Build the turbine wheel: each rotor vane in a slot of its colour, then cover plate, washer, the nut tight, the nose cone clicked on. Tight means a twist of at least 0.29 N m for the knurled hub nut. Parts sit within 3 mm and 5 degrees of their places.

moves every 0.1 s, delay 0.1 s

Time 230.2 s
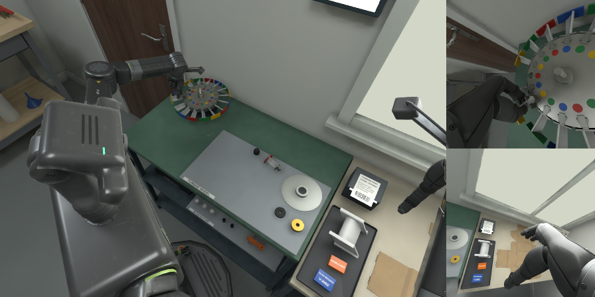C554 R587601298500600500587500550096t515488623i521606624m504606625r487607622l472604602e546605230 L443713484483595472515475404001t515462624i524448625m507445625r490458556l478458551e394642426

hold
L501495499
L501492499
L500493499
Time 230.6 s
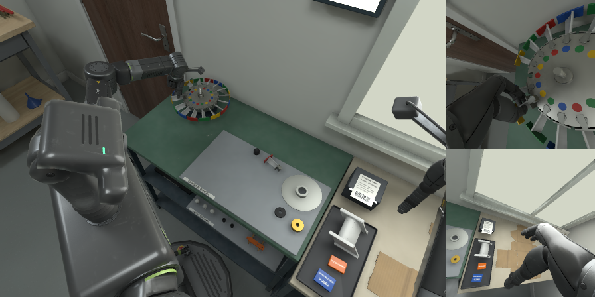C554 R587601298500600500587500550096t515488623i521606624m504606625r487607622l472604602e546605230 L443712484483595472515475404001t515462624i524447625m507445625r490458556l478458551e394642426

hold
hold
hold
L500498499498499503500
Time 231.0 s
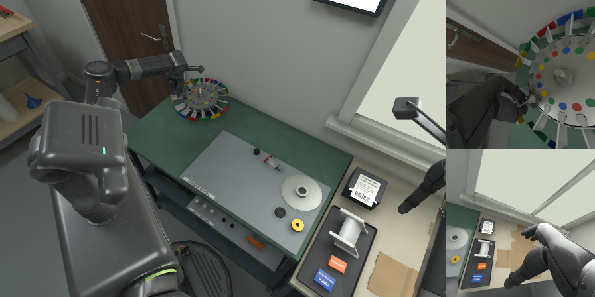C554 R587601298500600500587500550096t515488623i521606624m504606625r487607622l472604602e546605230 L443711484483595472515475404001t515462624i524447625m507445625r490458556l478458551e393641426

L500498499496499506500
L501499499
L500500499
L500501499
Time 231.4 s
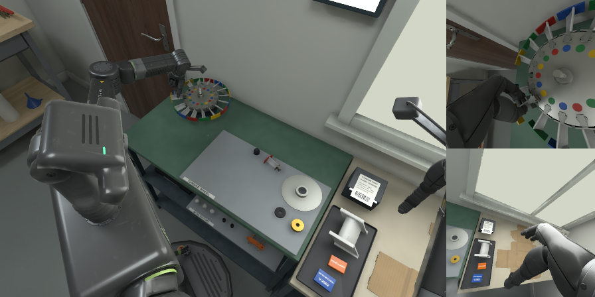C554 R587602298500600500587500550096t515488623i521606624m504606625r487607622l472604602e546605230 L443711484478592469517472405001t515462624i524447625m507445625r490458556l478458551e397642427

Lt504484495i498508497
L500500498
L500500498
L501500499
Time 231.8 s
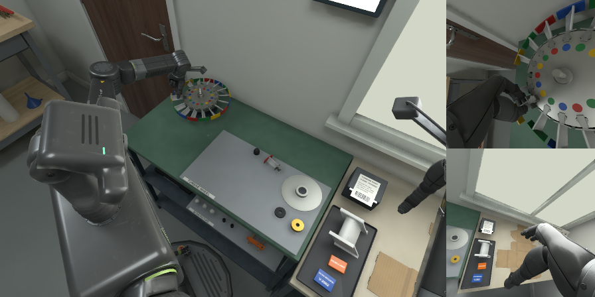C554 R587601298500600500587500550096t515488623i521606624m504606625r487607622l472604602e546605230 L443712484478592469517472405001t516462625i525447626m507445625r490458556l478458551e397642427

L501500499
L501500499
L500499499500500500500
hold
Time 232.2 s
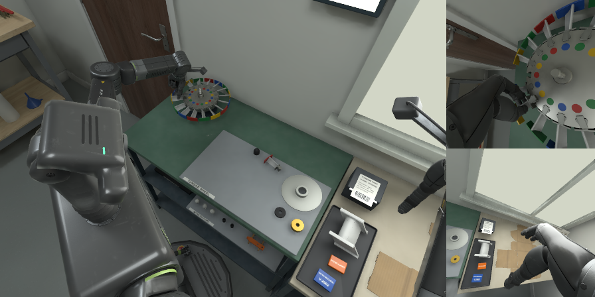C554 R587601298500600500587500550096t515488623i521606624m504606625r487607622l472604602e546605230 L443713484478592469517472405001t516462625i525447626m507445625r490458556l478458551e397643427

hold
L501500499
L500503499499500499500
L500505499
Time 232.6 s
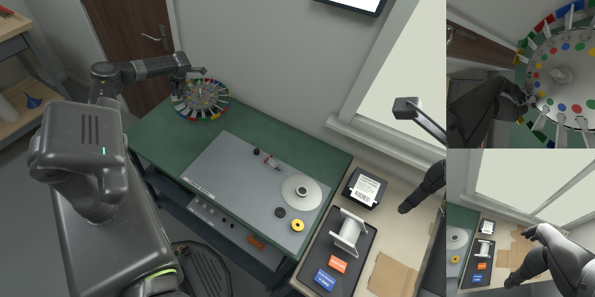C554 R587601298500600500587500550096t515488623i521606624m504606625r487607622l472604602e546605230 L443714484478592469517472406001t516462625i525447626m507445625r490458556l478458551e397643427

L501506499498500499500
L501506499
L501505499499501499500t502488496i498506498m499506497
Lt501496499i499502499m500502499
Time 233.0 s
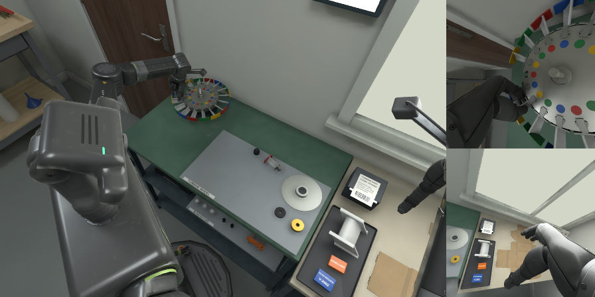C554 R587601298500600500587500550096t515488623i521606624m504606625r487607622l472604602e546605230 L443717484479592466516469406001t516462625i525447626m507445625r490458556l478458551e398644427

L501499499500501499500t500501500i500499500m500499500
Lt500501500m500499500
L500499499500499500500t501502500i500498500m500498500
Lt501502500i500498500m500498500
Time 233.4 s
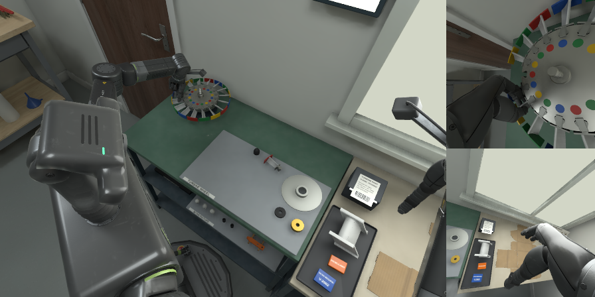C554 R587601298500600500587500550096t515488623i521606624m504606625r487607622l472604602e546605230 L443717484480592466515469406004t515464625i524445626m507444625r490458556l478458551e398644427

Lt500505500i501492500m500495500r500501501l500501501
Li500491500r500501504l500502504
L500498499t499502500i500492499l500501503
L500498499i499495500r500501507l501502504
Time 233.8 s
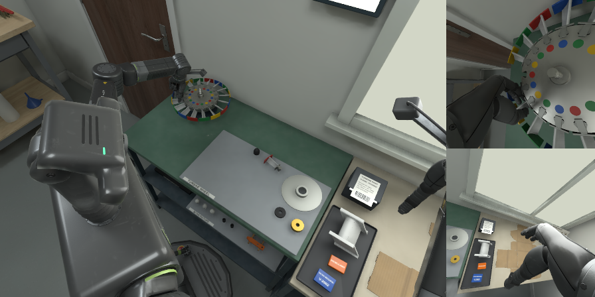C554 R587601298500600500587500550096t515488623i521606624m504606625r487607622l472604602e546605230 L443717484480592466516469406014t515468625i524440625m507439625r490459559l478460554e398644427

L499493500l501502503
L499486500i500496501r500501505l501501503
L500476499i500499501
L503467496500501500500i500502500l501500501
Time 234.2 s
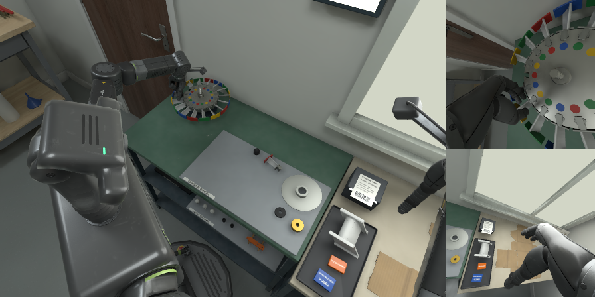C554 R587601298500600500587500550096t515488623i521606624m504606625r487607622l472604602e546605230 L443714484480592466516469406016t515468625i524436625m507438625r490460565l478462558e398643427

L512461489500504500500l500500501
L521462481500506500500
L534469471501509500500i500501500l500499501
L544479464501512500500
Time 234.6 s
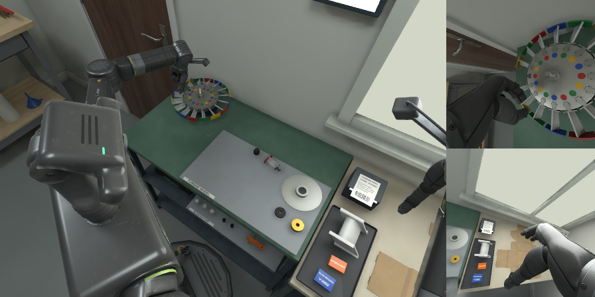C554 R587601298500600500587500550096t515488623i521606624m504606625r487607622l472604602e546605230 L450699479478592468510469405015t515468625i524438625m507438625r490460566l478462559e396640427

L550488459500514500500e521498505
L551495458500514500500e523498504
L552498457500515499500
L552499456500515499500
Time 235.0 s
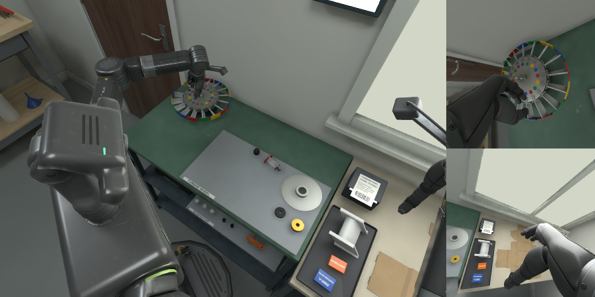C554 R587601298500600500587500550096t515488623i521606624m504606625r487607622l472604602e546605230 L471695462472593474490470405015t515468625i524438625m507438625r490460566l478461559e404640428

L551499457500514499500
L551499457500514499500
L551499456500515499500e541500499
L550499457501515499500
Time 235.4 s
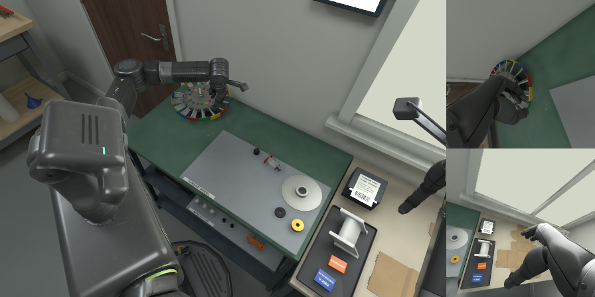C554 R587602298500600500587500550096t515488623i521606624m504606625r487607622l472604602e546605230 L493695445469593481470471409015t515468625i524438625m507438625r490460566l478461559e419642429

L551498457501514498500
L550498457500514498500
L550499457500514499500
L551501458500515499500
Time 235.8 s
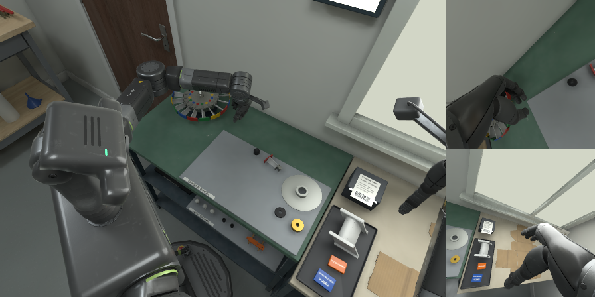C554 R587601298500600500587500550096t515488623i521606624m504606625r487607622l472604602e546605230 L515695427467594488451472417015t515468625i524438625m507438625r490460566l478461559e438642427

L551508458500515499500e548503479
L550518457500515498500e546506476
L548528459500514498500
L545538461500513498500
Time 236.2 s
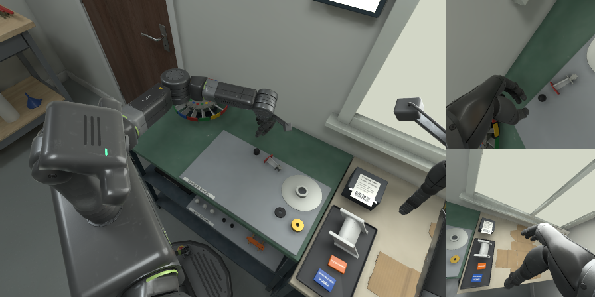C554 R587602298500600500587500550096t515488623i521606624m504606625r487607622l472604602e546605230 L537700410466594496434473430015t515468625i524438625m507438625r490460566l478461559e458644418

L536540469500510498500
L526540478500508499500
L514532489
L504523496500502499500
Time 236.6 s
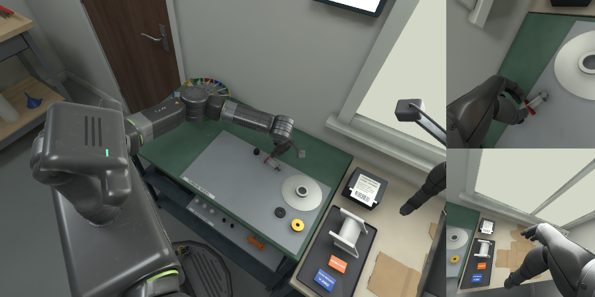C554 R587602298500600500587500550096t515488623i521606624m504606625r487607622l472604602e546605230 L552717398466594500425473440015t515468625i524438625m507438625r490460566l478461559e473653406

L499513501
hold
hold
hold
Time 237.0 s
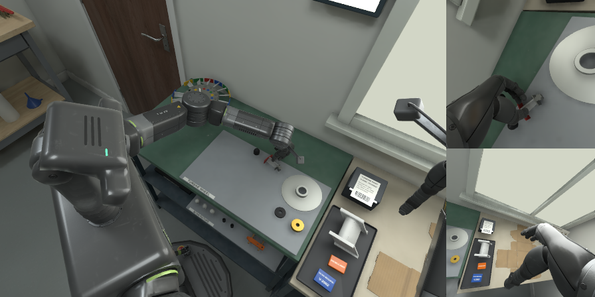C554 R587602298500600500587500550096t515488623i521606624m504606625r487607622l472604602e546605230 L552721398467594501424473441015t515468625i524438625m507438625r490460566l478461559e474656404

hold
hold
L498499501
L497499502
hold
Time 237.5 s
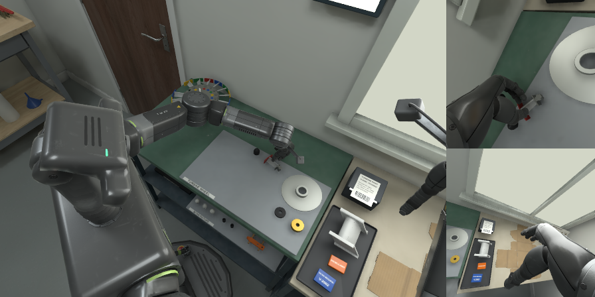C554 R587602298500600500587500550096t515488623i521606624m504606625r487607622l472604602e546605230 L552721398467594501424474441015t515468625i524438625m507438625r490460566l478461559e474656404

hold
L499499500
hold
L499501500
L499506500
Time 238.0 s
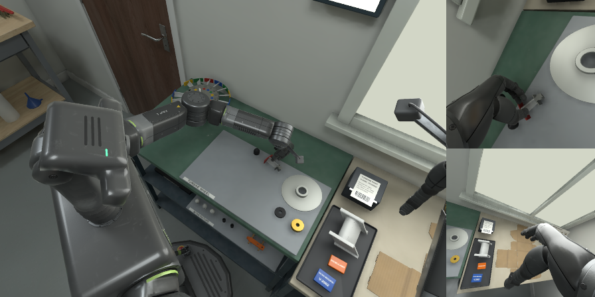C554 R587602298500600500587500550096t515488623i521606624m504606625r487607622l472604602e546605230 L552722398467594501424474441015t515468625i524438625m507438625r490460566l478461559e473656404

L499511500e502503497
L499514500e502504496
L499514500
L498511500
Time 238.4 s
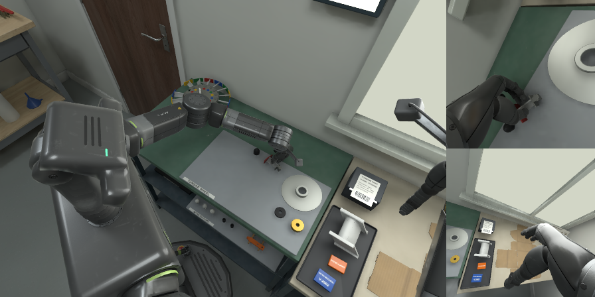C554 R587602298500600500587500550096t515488623i521606624m504606625r487607622l472604602e546605230 L552727398467594501424473441015t515468625i524438625m507438625r490460566l478461559e474658403

L498506501t500494500i500504500m500505500
L499502501t500493500i500505500
Lt500493500i500505500m500506500
Lt500493500i500505500m500506500
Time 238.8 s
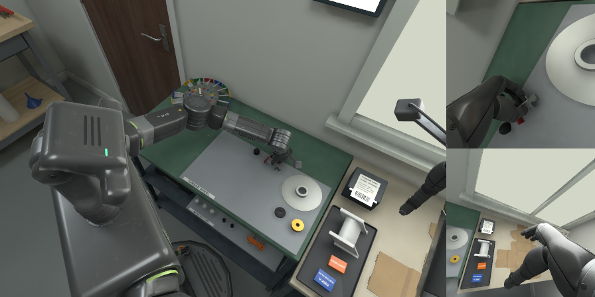C554 R587602298500600500587500550096t515488623i521606624m504606625r487607622l472604602e546605230 L552730398467594501424473441006t515463625i524442625m507443626r490460566l478461559e474659403

Lt500499499i500505500m500503500
Li500506500m499501499
Lt501491497i499503499m499504498
Lt501483495i499504498m499506497r500500497l501500498
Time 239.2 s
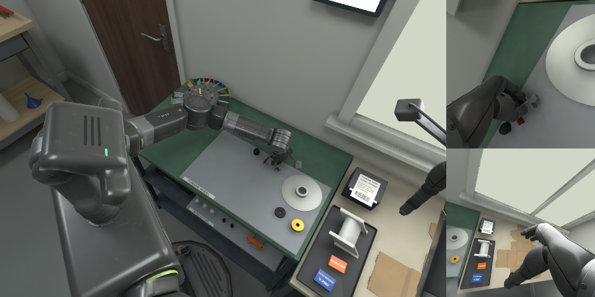C554 R587602298500600500587500550096t515488623i521606624m504606625r487607622l472604602e546605230 L552730398467594501424473441003t515464625i524446626m506445626r490460566l478461559e474659402

Lt502478493i498505497m499509496
Lt502481493i498507496r500500497l501500497
Li498508496r500500497
L499496500i498509496l501500498
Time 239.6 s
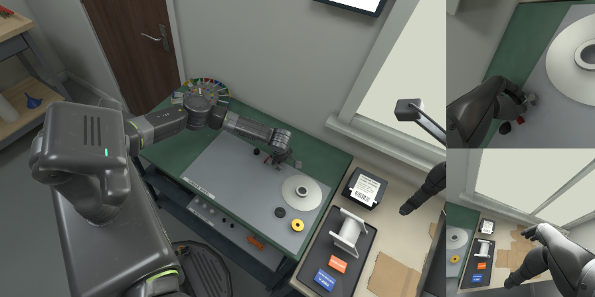C554 R587602298500600500587500550096t515488623i521606624m504606625r487607622l472604602e546605230 L552730398467594501424474441001t515460625i524444626m506444626r490460563l479461557e474659403

L499489500r500500497l500500498
L498479500
L498467501m500510495r500499497l500499498
L496457504500499499500
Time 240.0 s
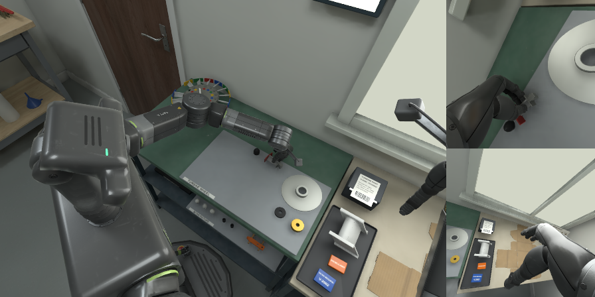C554 R587602298500600500587500550096t515488623i521606624m504606625r487607622l472604602e546605230 L552724398467594501424474441001t515460625i523444625m506444626r490460560l479461554e474658404

L490450510t501483494r500499497l500499498e491475516
L480449520500499500500e483473522
L469452531500498501500e471476527
L460459540r500499499l500499499e461480530
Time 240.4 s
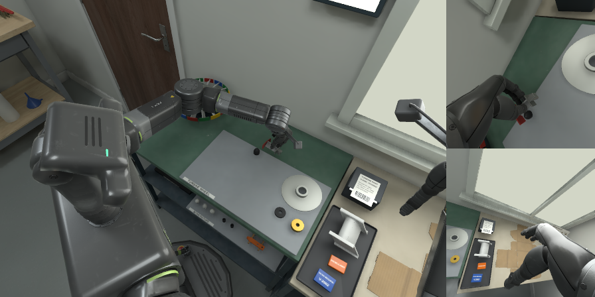C554 R587602298500600500587500550096t515488623i521606624m504606625r487607622l472604602e546605230 L547704404468595501424475440001t515460625i523444625m506445626r490459557l478459552e469648411

L455470546500498501500
L453480548500497501500
L453491548499497500500r500498499
L454497548499497500500
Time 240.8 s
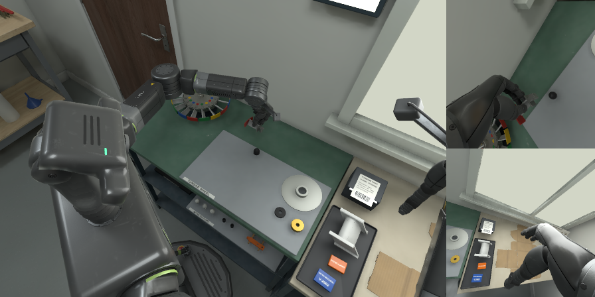C554 R587602298500600500587500550096t515488623i521606624m504606625r487607622l472604602e546605230 L528693423467594500427474437001t515460625i523444625m506445626r490458556l478458551e450642422

L453499547500497501500e452495514
L454498547500497501500
L453498548500497500500
L454498547500497500500
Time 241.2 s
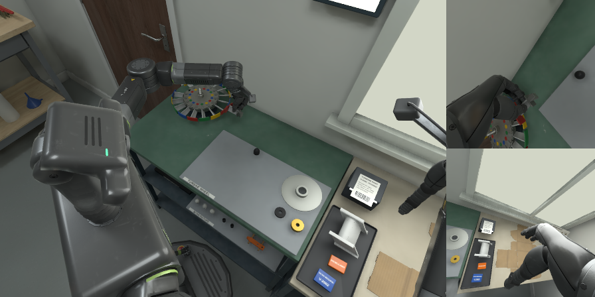C554 R587602298500600500587500550096t515488623i521606624m504606625r487607622l472604602e546605230 L508693443467594497430474434001t515460625i523444625m506445626r490457556l478458551e430641429

L454499546500497500500
L454499547500497500500
L454498547500497500500e467496498
L454498546e471496497
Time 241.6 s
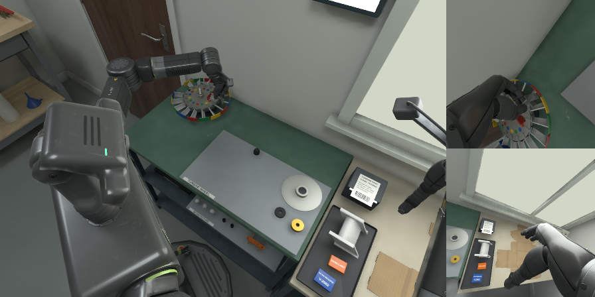C554 R587601298500600500587500550096t515488623i521606624m504606625r487607622l472604602e546605230 L488693463467594496433474431001t515460625i523444625m506445626r490457556l478458551e413641429

L454499546501498501500e476496497
L454499546501497501500e481497497
L455498546500497500500
L455498545500497500500
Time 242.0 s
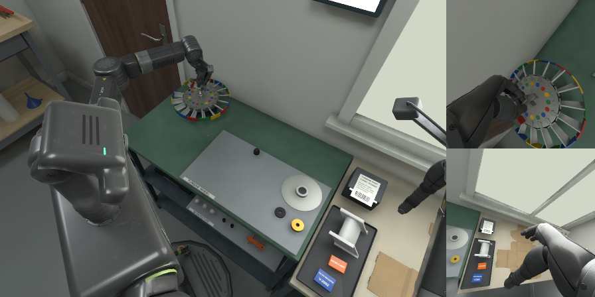C554 R587602298500600500587500550096t515488623i521606624m504606625r487607622l472604602e546605230 L469693483467594495435473429001t515460625i523444625m506445626r490457556l478458551e402639428

L457500543501497500500t500483494
L462504537
L473513527501499500500
L483522516
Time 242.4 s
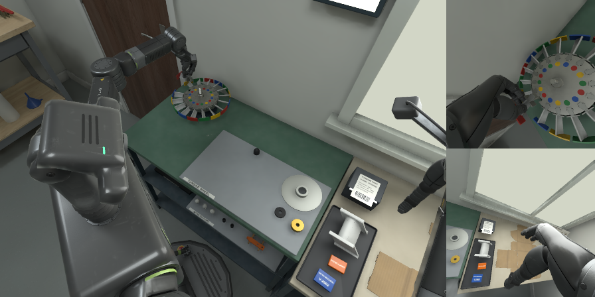C554 R587601298500600500587500550096t515488623i521606624m504606625r487607622l472604602e546605230 L451695500467594493438473426001t515460625i523444625m506445626r490457556l478458551e400640428

L493528507
L497528501500499500500
L500523499
L500514498
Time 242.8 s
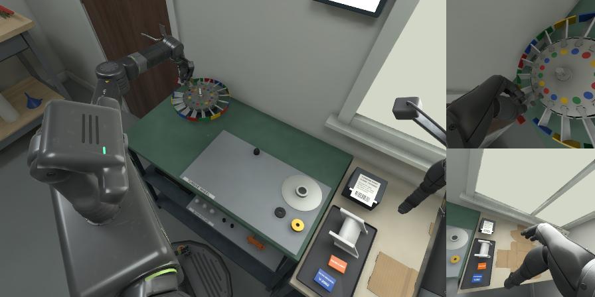C554 R587602298500600500587500550096t515488623i521606624m504606625r487607622l472604602e546605230 L448707503467594493439473426001t515460625i523444625m506445626r490457556l478458551e402643428

L499506498
hold
hold
hold
hold
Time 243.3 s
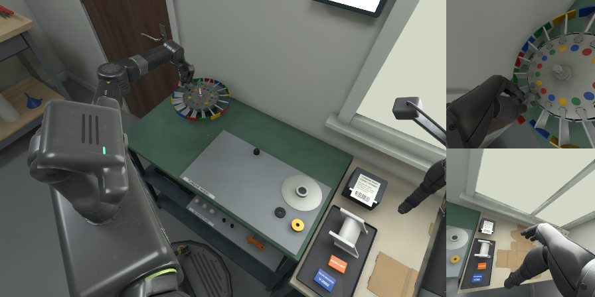C554 R587601298500600500587500550096t515488623i521606624m504606625r487607622l472604602e546605230 L448710503467594493439473426001t515460625i523444625m506445626r490457556l478458551e403644428

hold
L501497498
hold
L501497498
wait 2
L501499498499502504500
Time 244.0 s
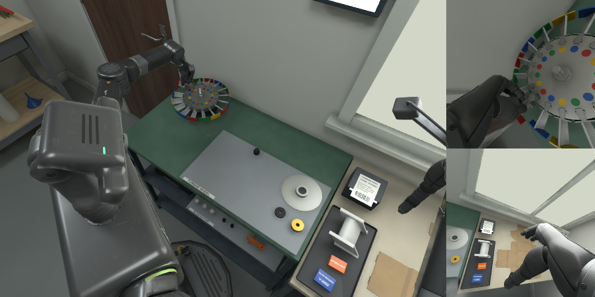C554 R587601298500600500587500550096t515488623i521606624m504606625r487607622l472604602e546605230 L449710503467594493439473426001t515460625i523444625m506445626r490457556l478458551e403644428

L501501499499503507500
L501502499499503506500
L500501499
L500500499
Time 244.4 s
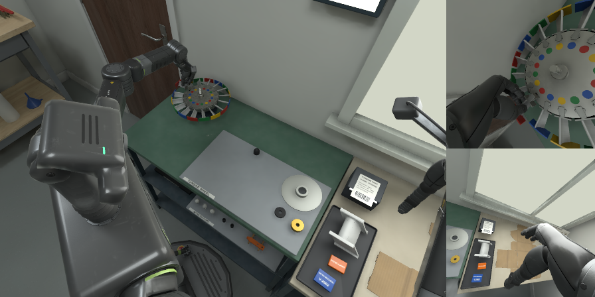C554 R587602298500600500587500550096t515488623i521606624m504606625r487607622l472604602e546605230 L449711503461592493438468428001t515460625i523444625m506445626r490457556l478458551e407645428

L500500499
L500500498
L500500498t499483494
L500500498
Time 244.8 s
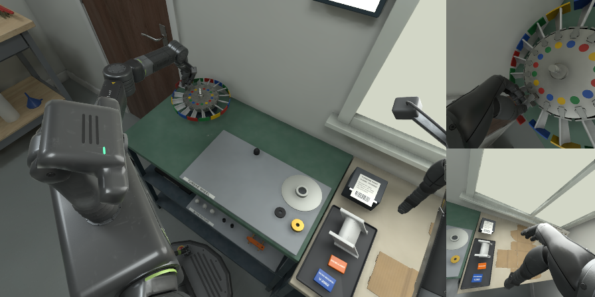C554 R587601298500600500587500550096t515488623i521606624m504606625r487607622l472604602e546605230 L449712503460592493438468428001t515460625i523444625m506445626r490457556l478458551e407645428

L500500498
hold
hold
hold
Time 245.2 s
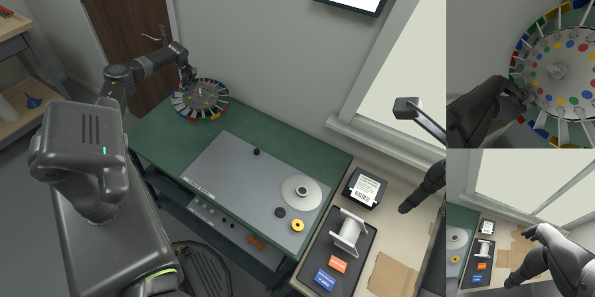C554 R587601298500600500587500550096t515488623i521606624m504606625r487607622l472604602e546605230 L449712503460592493438468428001t514460625i523444625m506445626r490457556l478458551e407646428

L500501499
L500503498
L500506498500499501500
L500507498
L500506498
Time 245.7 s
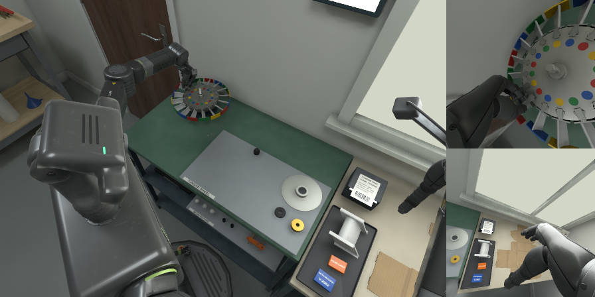C554 R587601298500600500587500550096t515488623i521606624m504606625r487607622l472604602e546605230 L449714503460591492439467428001t514460625i523444625m506445626r490457556l478458551e408646428

L500504498t500487496i499507498m499507497
L501502498500501500500t500496499i500502499m500503499
Lt500501500i500499500m500499500
Lt500501500m500499500
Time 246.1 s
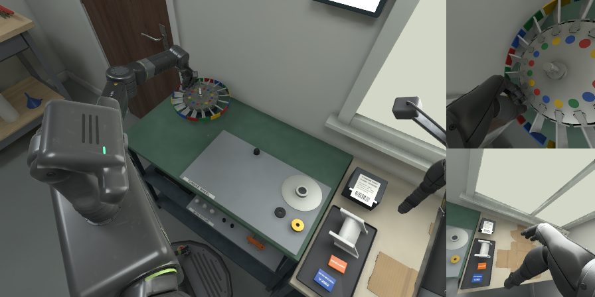C554 R587601298500600500587500550096t515488623i521606624m504606625r487607622l472604602e546605230 L449717503460591492439467428001t514461625i523444625m506444626r490457556l478458551e409647428

Lt500501500i500498500m500498500
Lt500502500i500497500m500498500
Lt500507499i500494500m500495499r500501501l500501501
Li500492500m500495499r500501502l500500503
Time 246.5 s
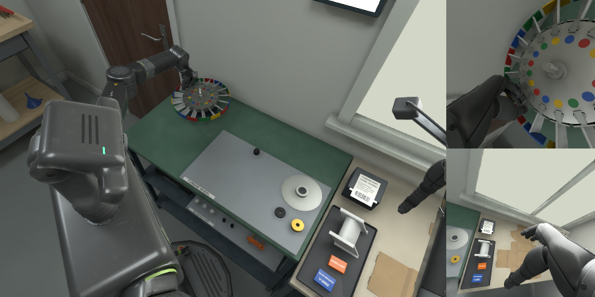C554 R587601298500600500587500550096t515488623i521606624m504606625r487607622l472604602e546605230 L449717503460591492439467428006t514463626i523442625m506442626r490457556l478458551e409647428

Lt500504499i501492500m500497499r500502506l500501504
Li501493500r500501504l501503504
Lt501500500r500501507l501502504
Lt501502500i501491500m500498500l501501504
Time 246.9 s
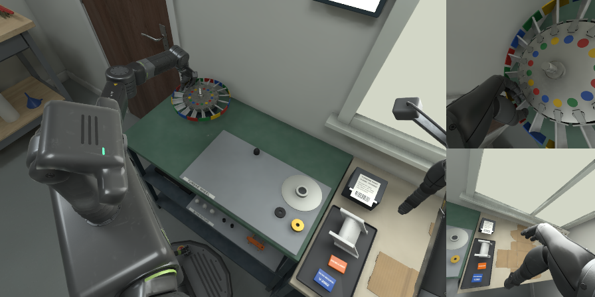C554 R587601298500600500587500550096t515488623i521606624m504606625r487607622l472604602e546605230 L449717503460591492439467428016t514469624i523437625m506438625r490459561l478460555e409647428

L501494500t501508500i501485500m500492500r500501503e501494501
L501486500t500513500i501477500m500487500r500500502
L502475500t500517500i501471499m500484500
L502466499t500517500i500469497m500483500
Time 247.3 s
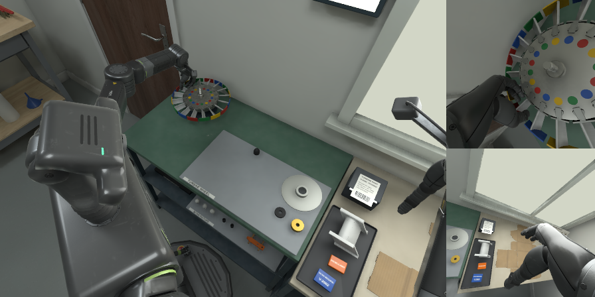C554 R587601298500600500587500550096t515488623i521606624m504606625r487607622l472604602e546605230 L448714503460591493439467428032t515476624i523427624m506430625r490460565l479461559e408645428

L502461498i500482498
L503461495i500501501
L509469486500500500500i500513503
L518479477500501498500i500513503
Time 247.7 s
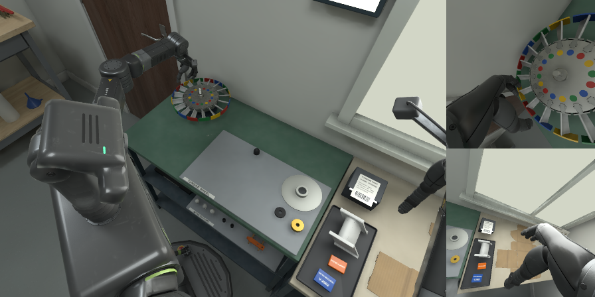C554 R587602298500600500587500550096t515488623i521606624m504606625r487607622l472604602e546605230 L450700502460591493438467428070t515492625i524400623m506414625r490459566l479461559e406641429

L529488466501502497500
L536495457500503497500
L541498451500504496500i500501500
L543499450500503496500
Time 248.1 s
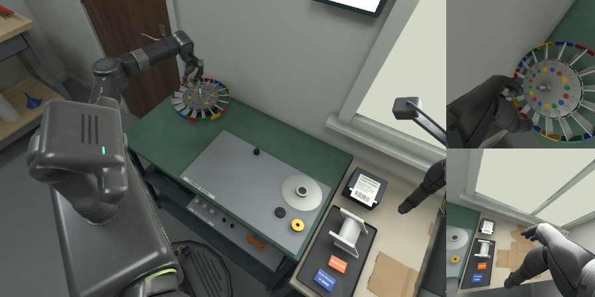C554 R587601298500600500587500550096t515488623i521606624m504606625r487607622l472604602e546605230 L462695489463593495435470430064t515493624i524413626m506414625r490459566l479461559e402640428

L542498450500503496500e508498502
L543499449500503496500
L543498450500504495500
L543498449500504495500
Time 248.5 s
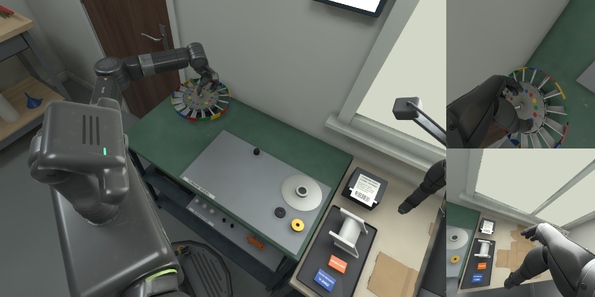C554 R587602298500600500587500550096t515488623i521606624m504606625r487607622l472604602e546605230 L480695469468595497430475433064t515493624i524414626m506414625r490459566l479461559e404640428

L543498449500503495500
L543499450500503496500
L543499450499504496500e531501501
L542499450499504496500
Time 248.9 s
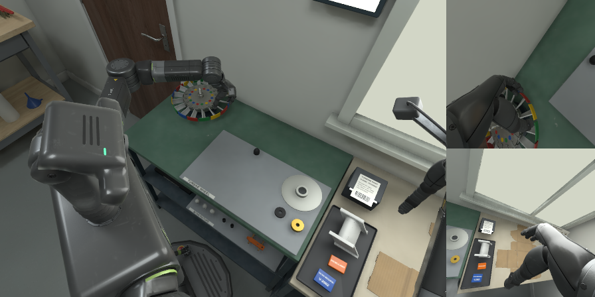C554 R587601298500600500587500550096t515488623i521606624m504606625r487607622l472604602e546605230 L499695448474597499426480436064t515493624i524414626m506414625r490459566l479461559e414642429

L542498450500503495500
L542498450500503495500
L542499451500504496500
L542499451500504496500e544503489
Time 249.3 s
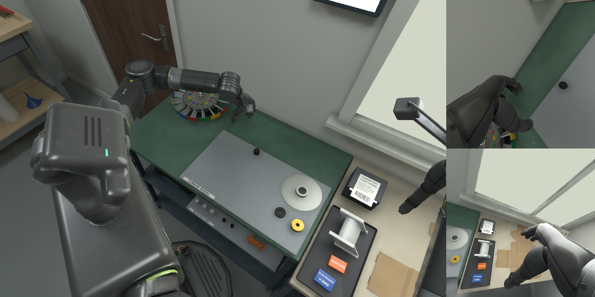C554 R587602298500600500587500550096t515488623i521606624m504606625r487607622l472604602e546605230 L518695427481598500421485440064t515493624i524414626m506414625r490459566l479461559e430643428

L542499450500503495500e544502486
L542498451500503495500e544503483
L542500450500504495500e546505479
L542501451499504495500e545504476
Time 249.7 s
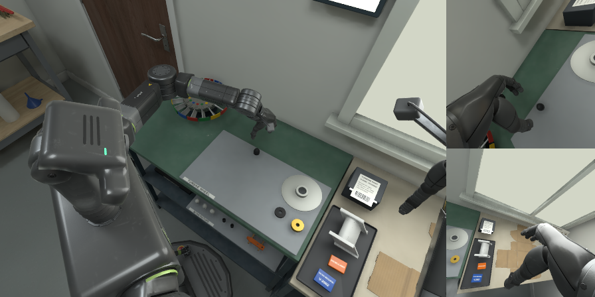C554 R587602298500600500587500550096t515488623i521606624m504606625r487607622l472604602e546605230 L537694406487599501417489445064t515493624i524414626m506414625r490459566l479461559e449644423

L542508451499504495500
L542518451500503495500
L541529452500503496500
L540536453500504495500
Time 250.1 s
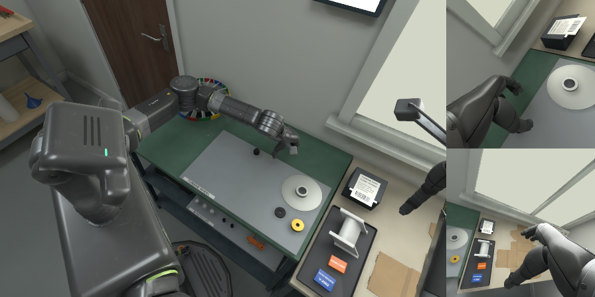C554 R587602298500600500587500550096t515488623i521606624m504606625r487607622l472604602e546605230 L556699386493600501414494449064t515493624i524414626m506414625r490459566l479461559e468648411

L535540458499503495500e530522461
L529540465499502496500e523520463
L519532478500502497500
L509523488
